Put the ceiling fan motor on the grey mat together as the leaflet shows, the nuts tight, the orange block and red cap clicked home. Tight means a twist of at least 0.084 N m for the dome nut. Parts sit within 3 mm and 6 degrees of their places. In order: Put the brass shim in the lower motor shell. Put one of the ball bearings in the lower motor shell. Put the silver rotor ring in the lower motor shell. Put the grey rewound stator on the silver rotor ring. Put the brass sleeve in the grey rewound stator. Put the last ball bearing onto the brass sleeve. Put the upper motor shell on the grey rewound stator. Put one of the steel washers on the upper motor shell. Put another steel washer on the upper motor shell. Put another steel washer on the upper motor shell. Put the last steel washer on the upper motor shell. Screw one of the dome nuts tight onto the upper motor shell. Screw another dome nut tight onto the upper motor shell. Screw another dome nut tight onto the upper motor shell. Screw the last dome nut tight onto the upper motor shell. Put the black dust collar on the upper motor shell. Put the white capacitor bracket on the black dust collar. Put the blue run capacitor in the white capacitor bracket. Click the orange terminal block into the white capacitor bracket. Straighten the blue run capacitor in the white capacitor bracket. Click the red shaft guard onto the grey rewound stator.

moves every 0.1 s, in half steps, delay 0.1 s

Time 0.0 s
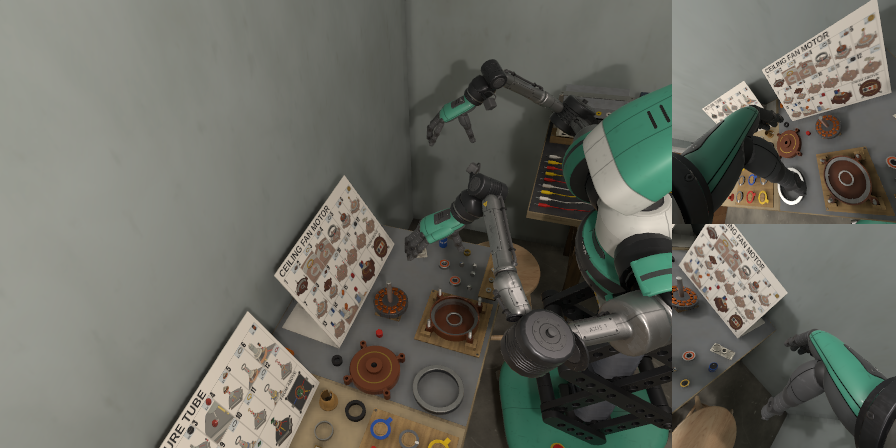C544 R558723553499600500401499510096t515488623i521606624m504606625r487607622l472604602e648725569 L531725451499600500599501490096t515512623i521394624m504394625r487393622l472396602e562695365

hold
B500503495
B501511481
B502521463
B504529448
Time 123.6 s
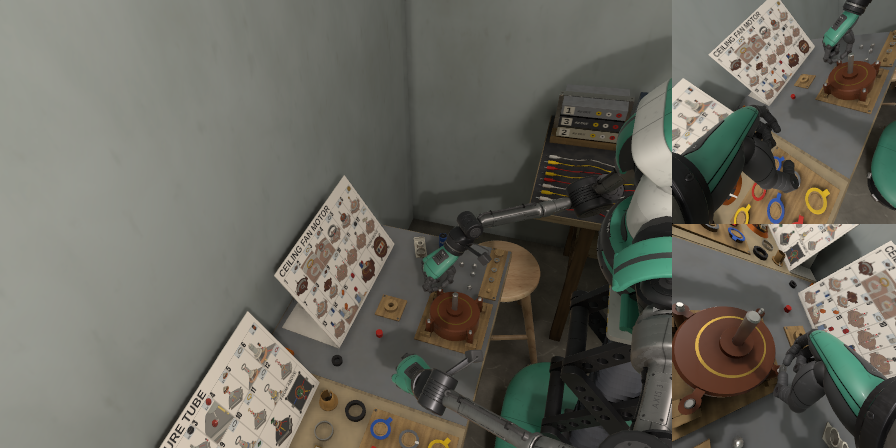C544 R536793474501600500407501463003t517534606i518558607m506544568r490541561l479540555e640743501 L515761384515599509552500415031t516485607i516422608m506456575r490460566l478461559e576683305

R500500500
hold
R500498500
R497490500
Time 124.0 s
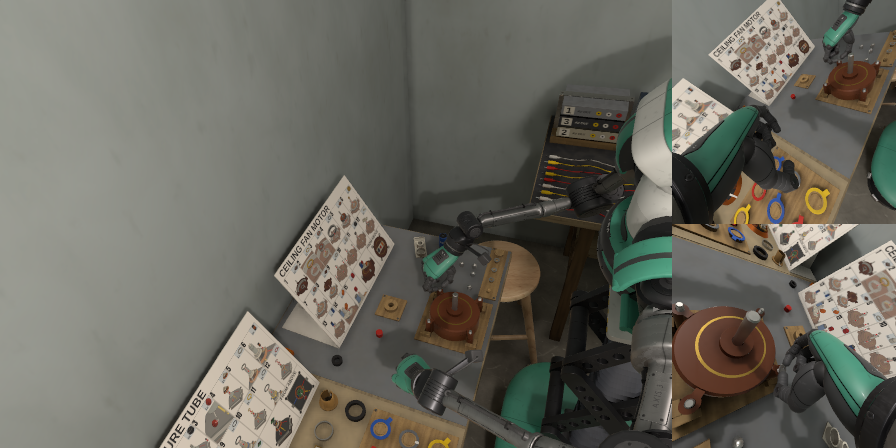C544 R536793474501600500407501463003t517534606i518558608m506544568r490541561l479540555e640743500 L515760384515599509552500415031t516485607i516422608m506456575r490460566l478461559e576683305

R496486501
R491488505
R488494507
R491496505
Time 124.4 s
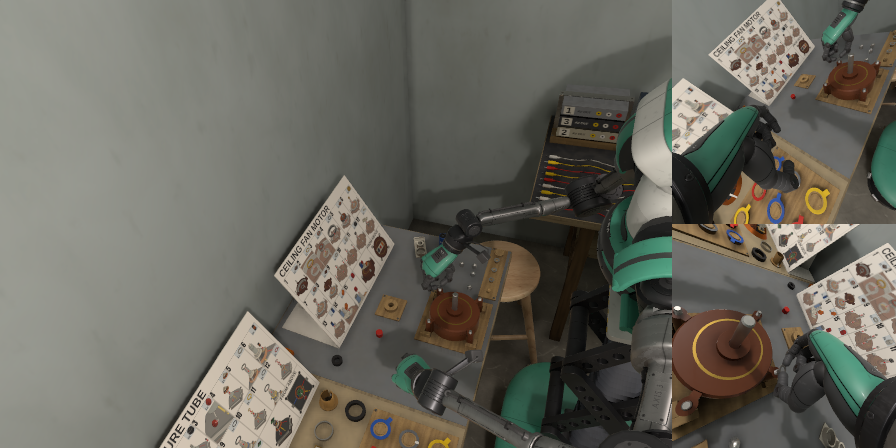C544 R535791474501600500407501463003t517534606i518558608m506544568r490541561l479540555e639743501 L515760384514599509552500415031t516485607i516422608m506456575r490460566l478461559e576683305

R494498502
hold
hold
hold
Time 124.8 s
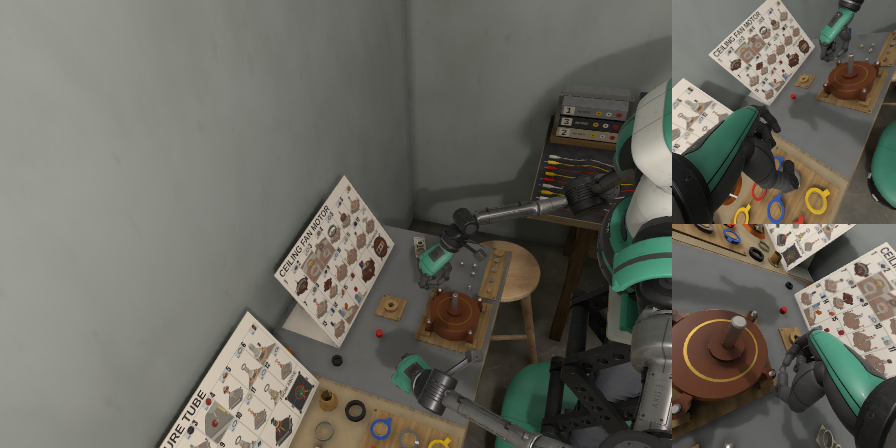C544 R533790475501600500407501463003t517534606i518558608m506544568r490541561l479540555e638743501 L515760384515599509552500415031t516485607i516422608m506456575r490460566l478461559e576683305

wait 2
R502500499
R506502498
R507502497
R509502495501500502500
R509502495
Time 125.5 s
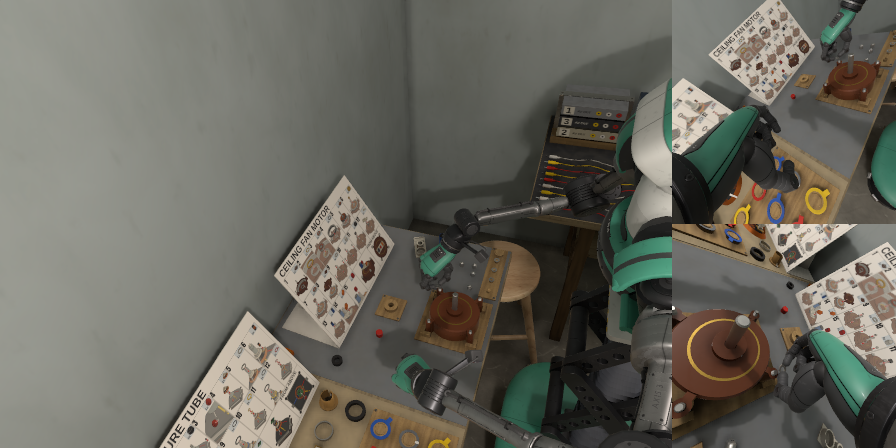C544 R534791474501600500407501463003t517534606i518558608m506544568r490541561l479540555e639743501 L515760384515599509552500415031t516485607i516422608m506456575r490460566l478461559e576683305

R509502495
R507502497501500502500
R504506499
R502510499
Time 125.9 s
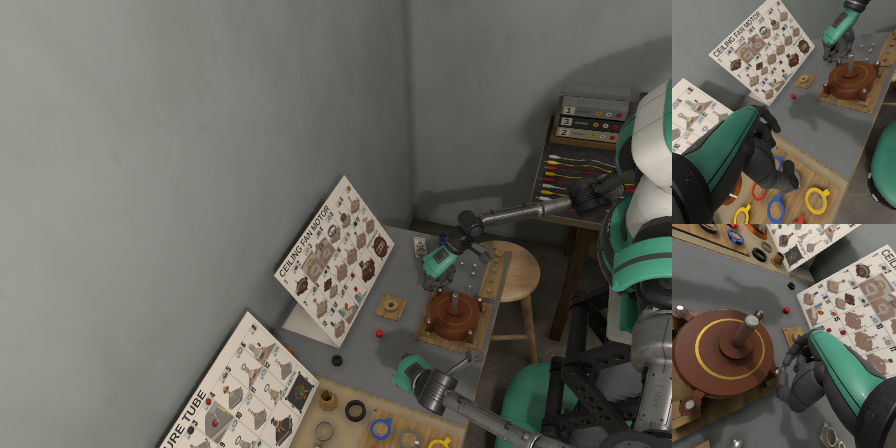C544 R536791473500600501407500463003t517534606i518558608m506544568r490541561l479540555e641743501 L515760384515599509552500415031t516485607i516422608m506456575r490460566l478461559e576683305

R500512500
R500512500
R500512500
R500508500
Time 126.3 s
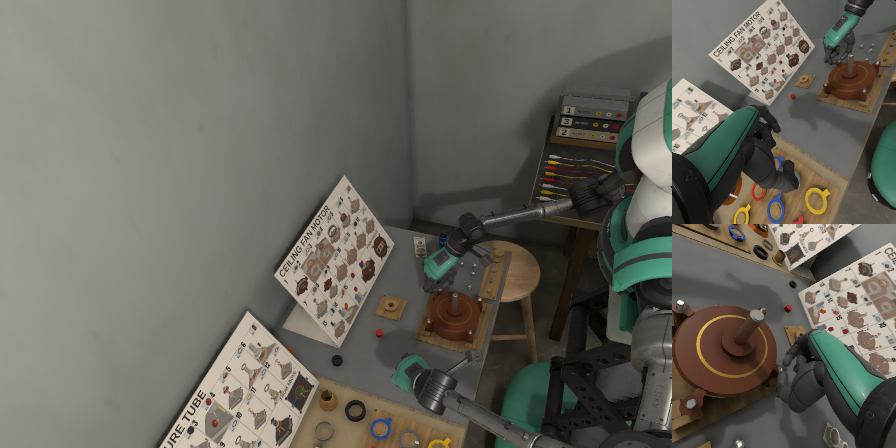C544 R536794473500600501407500463002t517534606i518558608m506544568r490541561l479540555e641744500 L515760384515599509552500415031t516485607i516422608m506456575r490460566l478461559e576683305

R500500500
hold
hold
hold
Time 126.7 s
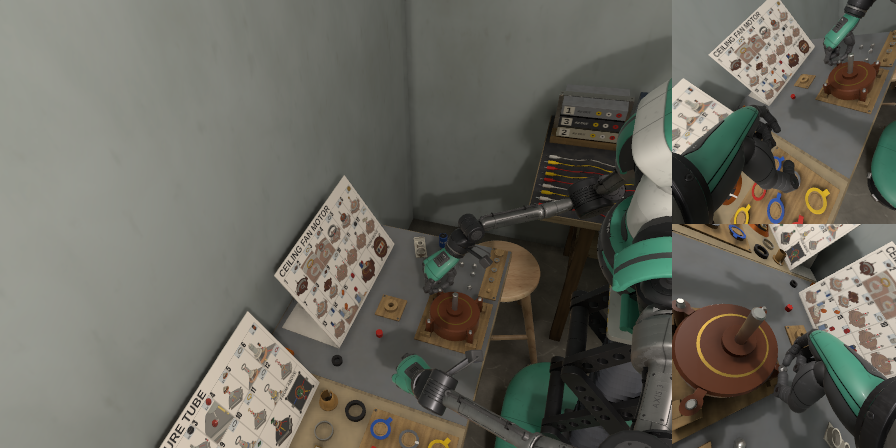C544 R536794473500600501407500463002t517534606i518558608m506544568r490541561l479540555e641744500 L516760384514599509552500415031t516485607i516422608m506456575r490460566l478461559e576683305

hold
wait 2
Rt500501500i500499500
Rt500499500i500501500
hold
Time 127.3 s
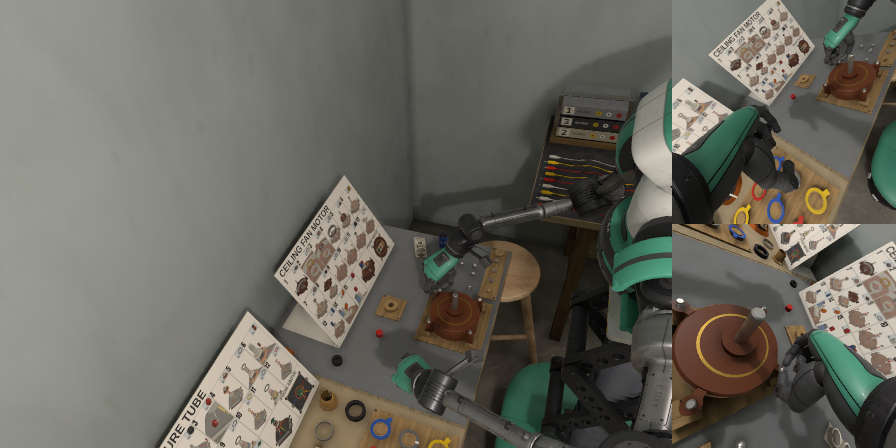C544 R536794473500600501407500463003t517534606i518558608m506544568r490541561l479540555e641744500 L515760384514599509552500415031t516485607i516422608m506456575r490460566l478461559e576683305

Rt500498500i500502500
Rt500497500i499503500
Rt500496500i499504500
Rt500496500i499506500m500500502r500500502l500500502
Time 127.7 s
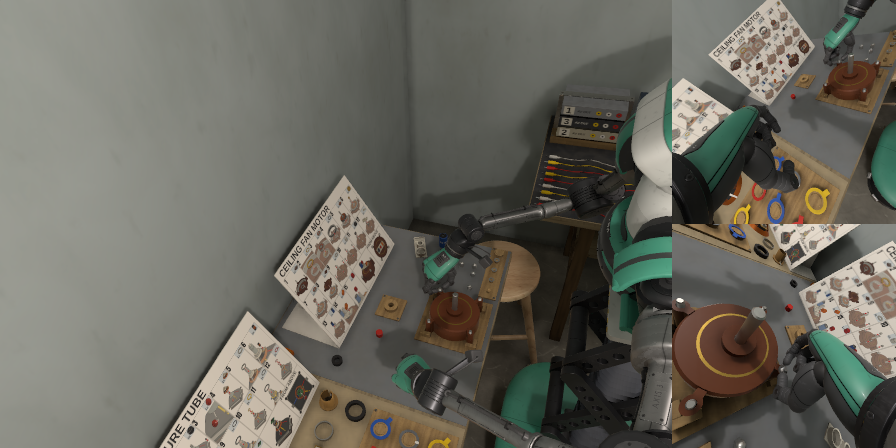C544 R536794473500600501407500463007t517531606i518561608m506544568r490541561l479540555e641744500 L515761384515599509552500415031t516485607i516422608m506456575r490460566l478461559e576683305

Rm500499503
Rm500499505
Rr500500502l500500502
R500494500
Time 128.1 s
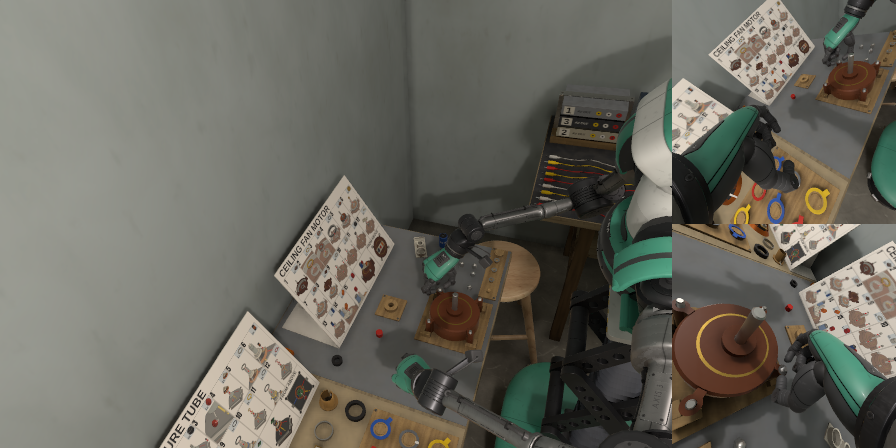C544 R536794473500600501407500463012t517528606i517566608m506543573r490541563l478540557e641744500 L515760384515599509552500415031t516485607i516422608m506456575r490460566l478461559e576683305

R502486499r500500502
R510476502l500499501
R522466508r500499501
R548472518
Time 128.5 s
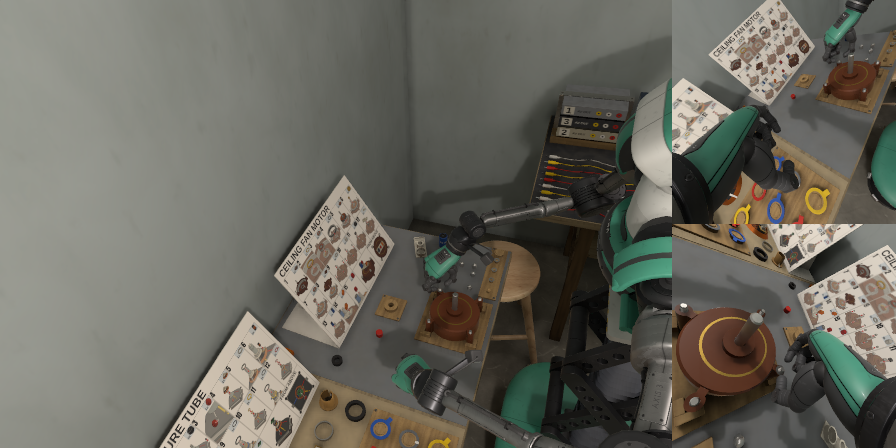C544 R537791474500600501407500463012t517528606i517566608m506543574r490541565l478540559e642744501 L515761384515599509552500415031t516485607i516422608m506456575r490460566l478461559e576683305

R579490529
R598508536499500498500l501500500
R603518538
R601522537
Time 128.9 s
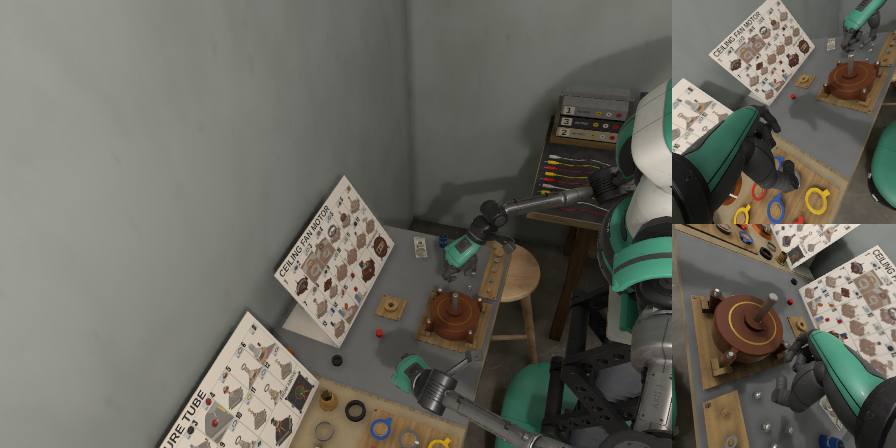C544 R554789480500600501407500463012t517528606i517566608m506543574r490540566l479539559e656742507 L515760384515599509552500415031t516485607i516422608m506456575r490460566l478461559e576683305

R600524535
R585526529499500498500
R560530521
R534526514
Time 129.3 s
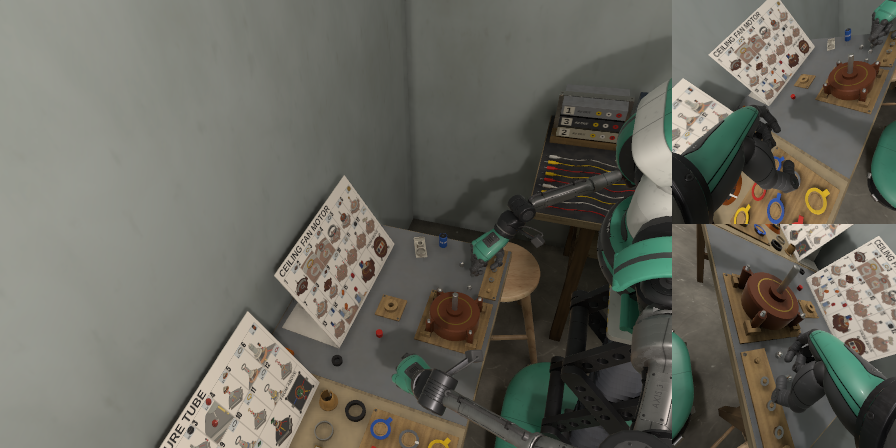C544 R574795487500600500407500464012t517528606i517566608m506543574r490540566l479539559e676734514 L516760384515599509552500415031t516485607i516422608m506456575r490460566l478461559e576683305

R513518507
R501508502
hold
hold
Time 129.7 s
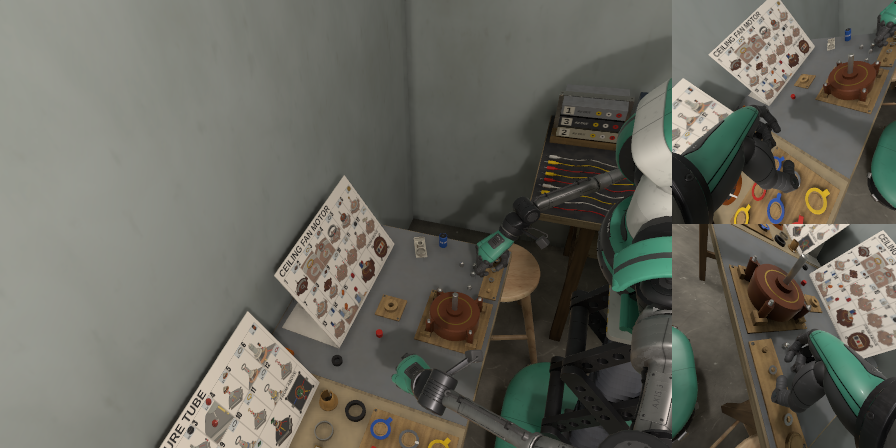C544 R576798488500600500407500463012t517528606i517566608m506543574r490540566l479539559e679732515 L515761384515599509552500415031t516485607i516422608m506456575r490460566l478461559e576683305

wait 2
R501514494t500503500i500497500
R500530490t500502499i500498499
R499532493t500502500i500498500
R499526498i500499500
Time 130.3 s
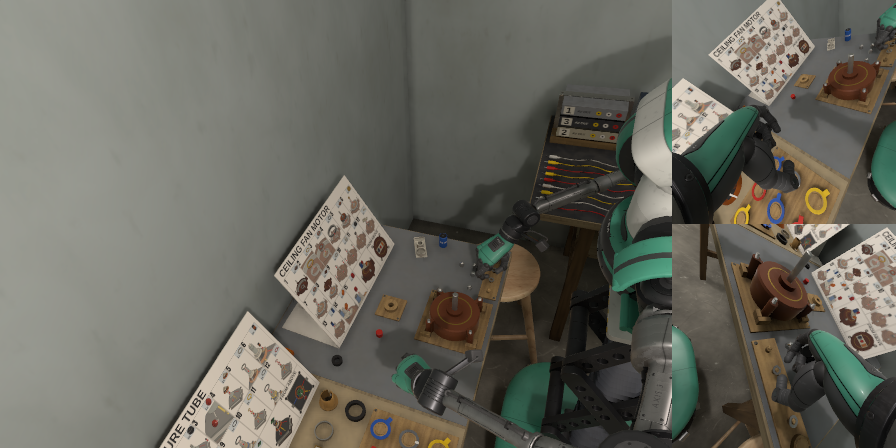C544 R576802487501600500407501463010t517529606i518565608m506543574r490540566l479539559e679734514 L515760384514599509552500415031t516485607i516422608m506456575r490460566l478461559e576683305

R500516500500500503500t500501500i500498500m500501498r500500498l500500498
Rt500499500i500499500m500501501r500500501l500499500
R502500499500500500500t500501499i500498499m500500499r500500499l500500499
Rt500501500i500498500m500500502r500500501l500500501
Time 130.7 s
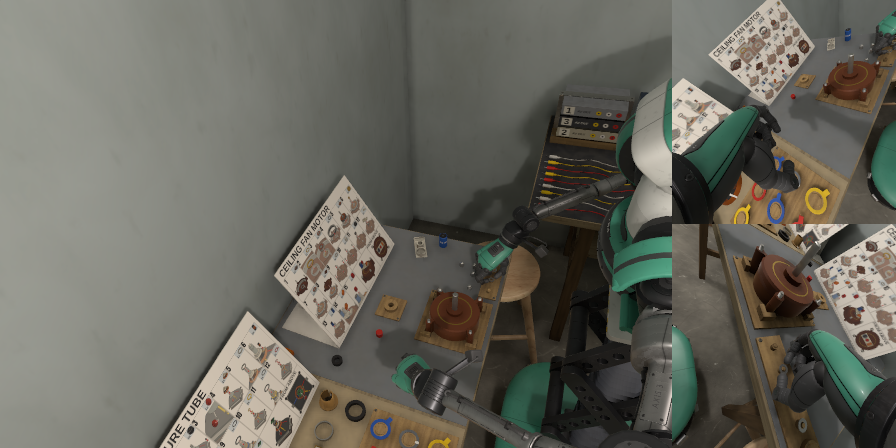C544 R576805487500600500407500464008t517530606i518563607m506544573r491540565l479539558e679735513 L515760384515599509552500415031t516485607i516422608m506456575r490460566l478461559e576683305

Rt500504501i500496501m500500501
Rt500504501i500496501
Ri500495500
Rt500499500i500499499
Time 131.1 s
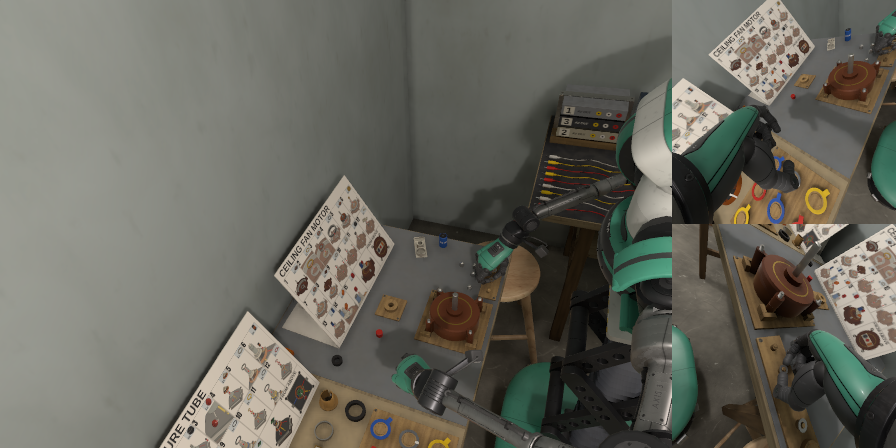C544 R576805487500600500407500463004t517533607i518560609m506544574r491540566l479539559e678735513 L515760384515599509552500415031t516485607i516422608m506456575r490460566l478461559e576683305

Rt501500498i501497498m500500499r499500499l500500499
Rm500500497r500500497l500500498
Rt500501499r500500497l500500497
Rm500500497r500500497
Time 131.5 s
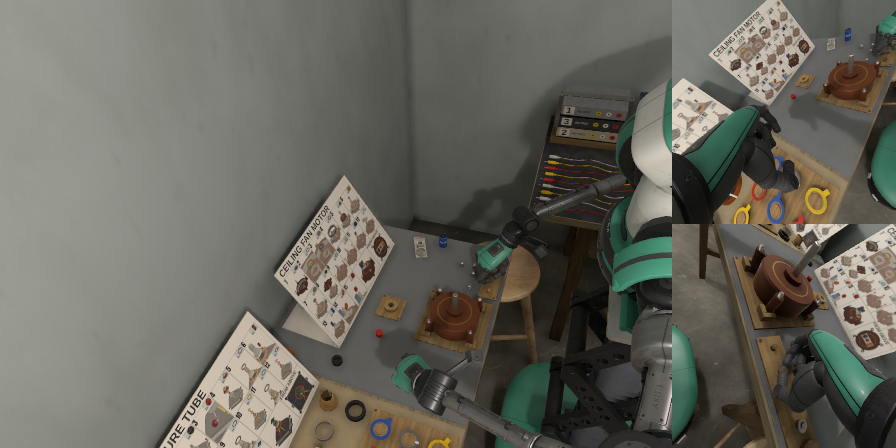C544 R576805487500600500407500463004t518533605i519559608m506544572r490540564l479539558e678735513 L515761384515599509552500415031t516485607i516422608m506456575r490460566l478461559e576683305

Rm500500497r500501498l500501498
hold
R500496500r500501499
R499476496
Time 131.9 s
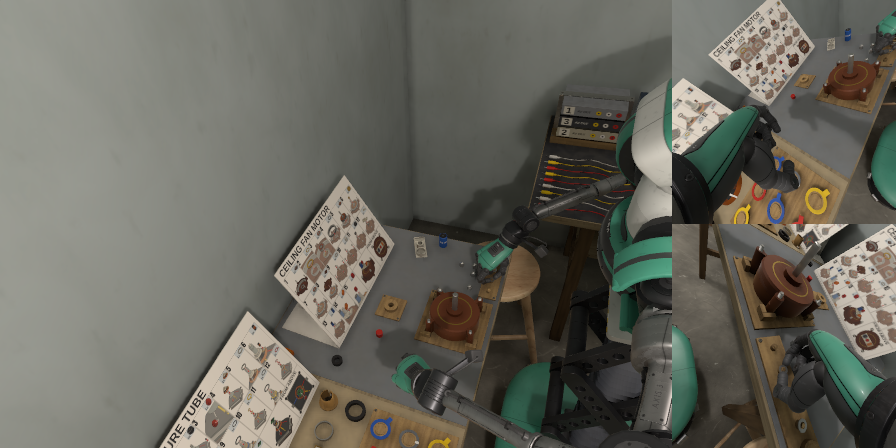C544 R576805487500600500407500463003t518533606i519559608m507544569r490541561l478540555e678735513 L515761384515599509552500415031t516485607i516422608m506456575r490460566l478461559e576683305

R497454484
R495446453
R491448422
R485452404
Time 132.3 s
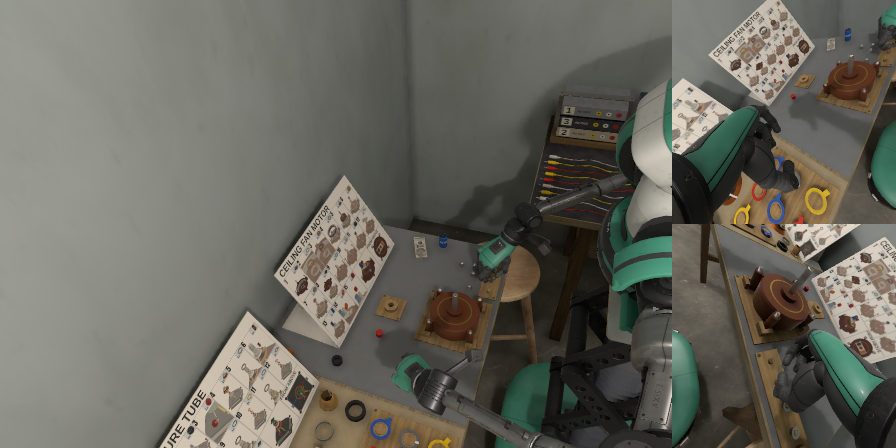C544 R575795477500600500407500464003t518533606i519559608m507544569r490541561l478540555e678736510 L516760384514599509552500415031t516485607i516422608m506456575r490460566l478461559e576683305

R481458400
R473468399
R463478399
R454488401
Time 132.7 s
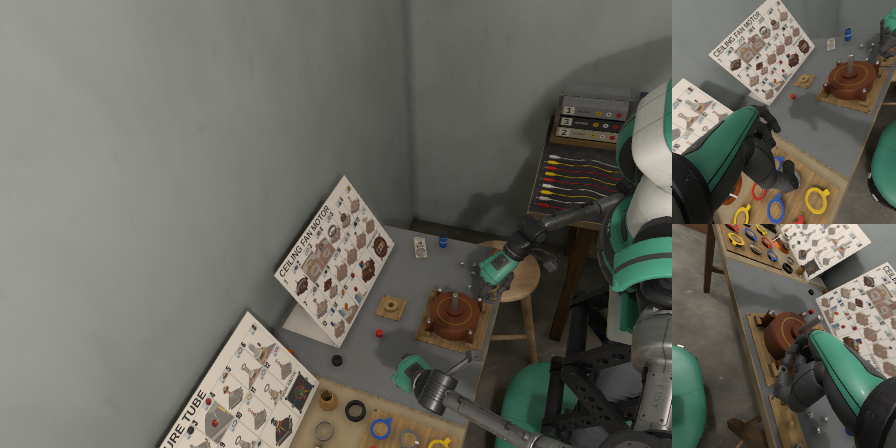C544 R571788458500600500407500464003t518533606i519559608m507544569r490541561l478540555e673743501 L515760384514599509552500415031t516485607i516422608m506456575r490460566l478461559e576683305

R446496407
R433500423
R422500442
R430506467e430502474
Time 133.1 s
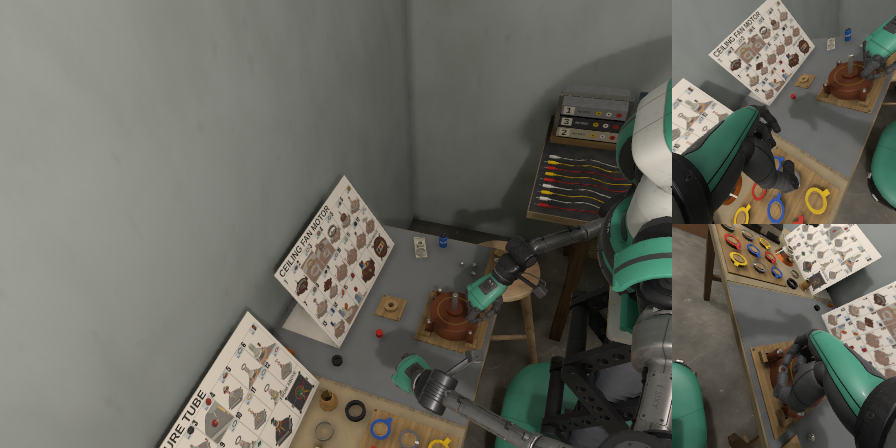C544 R558787440500600500407500463003t518533606i519559608m507544569r490541561l478540555e659750487 L515760384514599509552500415031t516485607i516422608m506456575r490460566l478461559e576683305

R446514490e446494503
R471516503e472494513
R491510505
R501504502
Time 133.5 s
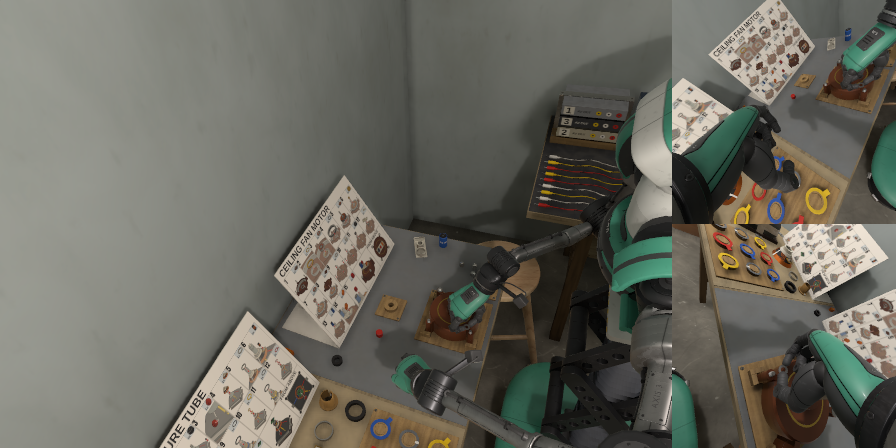C544 R548790437500600500407501463003t518533606i519559608m507544569r490541561l478540555e646750485 L515761384515599509552500415031t516485607i516422608m506456575r490460566l478461559e576682305

hold
hold
hold
hold
R503502500
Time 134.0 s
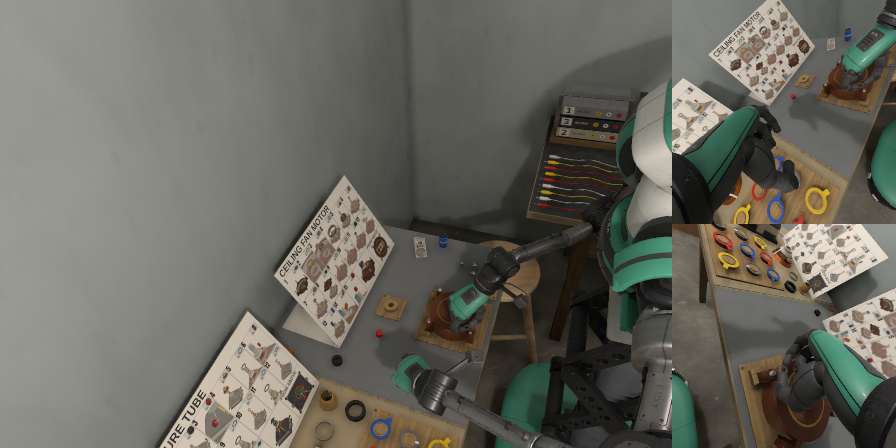C544 R548790437500600500407500463003t518533606i519559608m507544569r490541561l478540555e647750485 L515761384515599509552500415031t516485607i516422608m506456575r490460566l478461559e576682305

R506502498
R506502495499500498500
R506502495
R507504497
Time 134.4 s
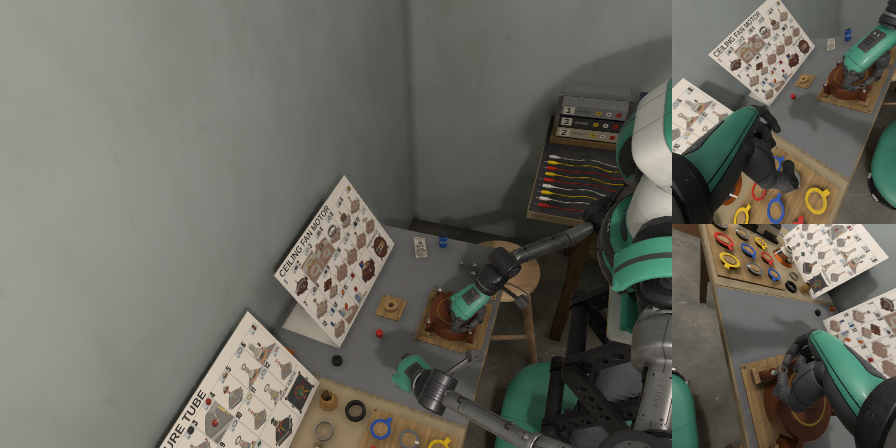C544 R549791437500600500407500464003t518533606i519559608m507544569r490541561l478540555e647750485 L515760384514599509552500415031t516485607i516422608m506456575r490460566l478461559e576682305

R507504497497500500500
R506504498
R504508499
R502510499
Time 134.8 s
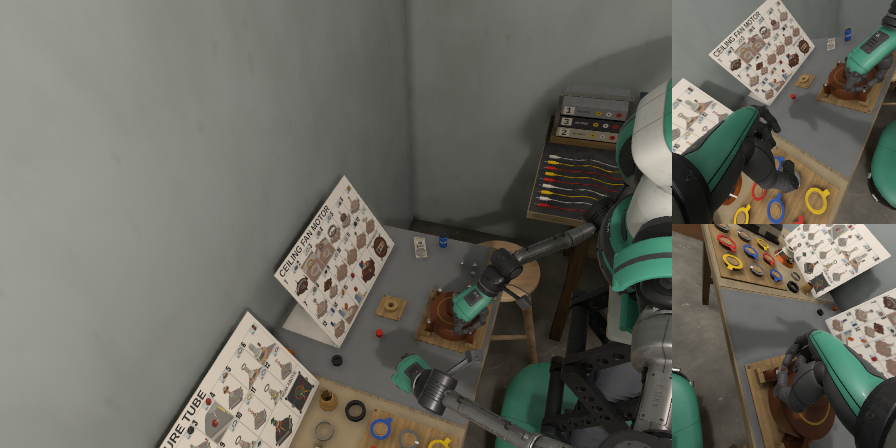C544 R551792436501600498407500464003t518533606i519559608m507544569r490541561l478540555e648750485 L515760384515599509552500415031t516485607i516422608m506456575r490460566l478461559e576682305

R500512500
R500510500
R500510500
R500508500
